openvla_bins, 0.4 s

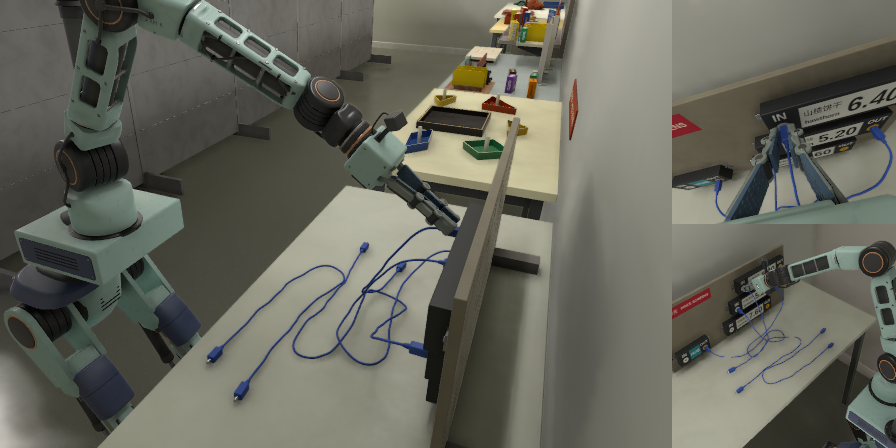R 179 -8 840, 74 67 2, -38 44 -81, 14. Base. Camera 666, 2 -88 -48

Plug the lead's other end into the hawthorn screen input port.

129 128 128 128 128 128 51 128 128 128
